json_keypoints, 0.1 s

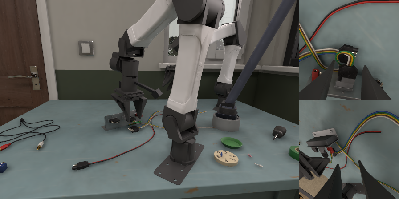R 267 17 137, 18 57 -80, -36 -72 -59, 31. L 269 248 55, 12 -4 -99, 30 95 -1, 46. Camera -74 677 262, 53 -81 -25, -84 -55 2
{"right": {"points": [245.6, -51.6, 233.2, 275.9, 35.1, 151.9, 257.5, -1.4, 121.9]}, "left": {"points": [254.9, 253.0, 174.1, 278.9, 279.2, 54.9, 258.8, 216.4, 55.3]}}

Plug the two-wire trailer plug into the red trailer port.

{"right": {"points": [245.6, -51.6, 233.1, 276.1, 35.2, 152.0, 257.7, -1.3, 122.0]}, "left": {"points": [250.5, 259.1, 192.4, 274.6, 284.3, 73.3, 258.1, 223.6, 73.7]}}
